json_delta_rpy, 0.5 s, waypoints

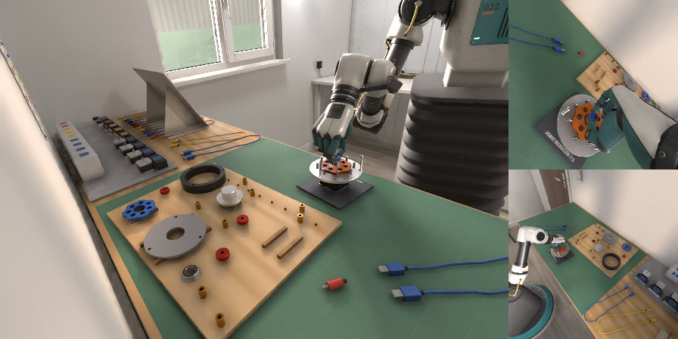R 454 -293 79, 0 0 -100, 99 -15 0, 5, tips 17 32 106, 18 60 108, 6 44 64, -10 43 57, -22 42 52. Base. Camera 1038 -162 387, -74 -47 -48, -49 87 -9

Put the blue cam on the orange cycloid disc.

{"arm": {"position": {"x": -0.1, "y": -0.4, "z": -5.5}, "grip": 0.00, "thumb": {"thumb_x": 0.0, "thumb_y": 4.0, "thumb_z": -1.9}, "index": {"index_x": 1.0, "index_y": -6.9, "index_z": -3.9}, "middle": {"middle_x": 0.0, "middle_y": 1.0, "middle_z": -0.8}, "ring": {"ring_x": 0.0, "ring_y": 0.9, "ring_z": -0.9}, "little": {"little_x": 0.4, "little_y": 0.0, "little_z": -0.1}}, "base": {"forward": -0.3, "left": -0.1, "turn_left": 0.0}}
